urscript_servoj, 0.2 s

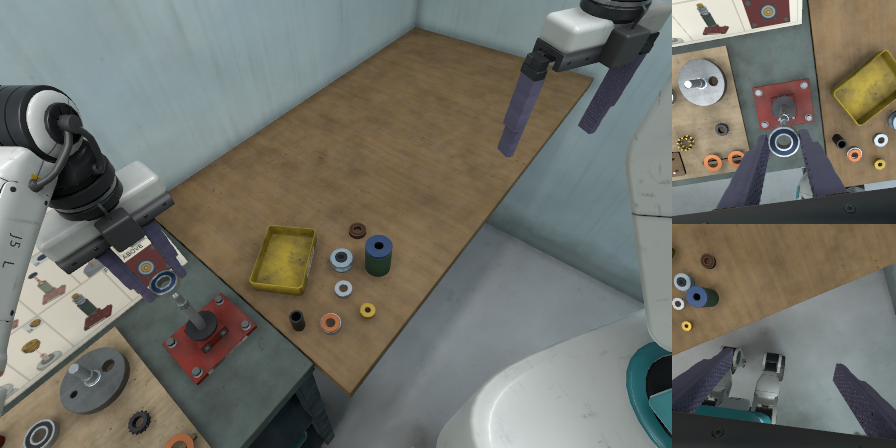R joints 151 27 -123 87 -39 97 -133, 410 -161 316, 0 0 -100, 0 -100 0, 128. L joints 132 66 -107 88 -73 112 -127, 422 423 229, -1 0 -100, 50 -87 0, 39. Torso joints 307. Base. Camera 95 249 658, 61 -16 -78, -31 -95 -6
servoj([2.6335, 0.4755, -2.1381, 1.5152, -0.6819, 1.6889, -2.3254]) # right
rq_move(0) # right
servoj([2.2964, 1.1478, -1.8706, 1.5427, -1.2776, 1.9511, -2.2158]) # left
rq_move(178) # left
set_torso([0.307])
set_base([0.000, 0.000, 0.0000])

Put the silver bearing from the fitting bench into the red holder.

servoj([2.6338, 0.4751, -2.1377, 1.5122, -0.6805, 1.6914, -2.3266]) # right
servoj([2.3017, 1.1339, -1.9102, 1.5208, -1.2849, 1.9155, -2.2380]) # left
rq_move(254) # left
